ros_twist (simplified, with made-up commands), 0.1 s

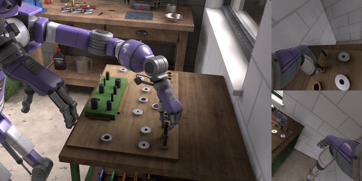R 457 -337 325, 0 0 -100, 100 0 0, 96, tips 15 -12 123, 21 106 124, 4 106 125, -13 107 122. L 701 26 68, 0 0 -100, -77 64 0, 7, tips 15 -31 125, 15 -63 125, 6 -43 74, -10 -40 66. Base. Camera 742 -783 690, -17 84 -51, 97 22 4

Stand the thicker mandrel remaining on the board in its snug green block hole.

right_twist: {linear: {x: 0.000, y: 0.000, z: 0.000}, angular: {x: 0.00, y: 0.00, z: 0.00}}
right_gripper: {position: 0.096}
right_thumb: {thumb_x: 0.000, thumb_y: 0.000, thumb_z: 0.000}
right_index: {index_x: 0.000, index_y: 0.000, index_z: 0.000}
right_middle: {middle_x: 0.000, middle_y: 0.000, middle_z: 0.000}
right_ring: {ring_x: 0.000, ring_y: 0.000, ring_z: 0.000}
left_twist: {linear: {x: -0.001, y: -0.002, z: -0.019}, angular: {x: 0.00, y: 0.00, z: 0.00}}
left_gripper: {position: 0.000}
left_thumb: {thumb_x: 0.000, thumb_y: -0.012, thumb_z: 0.000}
left_index: {index_x: 0.005, index_y: 0.014, index_z: 0.000}
left_middle: {middle_x: 0.000, middle_y: 0.000, middle_z: 0.000}
left_ring: {ring_x: 0.000, ring_y: 0.000, ring_z: 0.000}
cmd_vel: {linear: {x: 0.000, y: 0.000}, angular: {z: 0.00}}
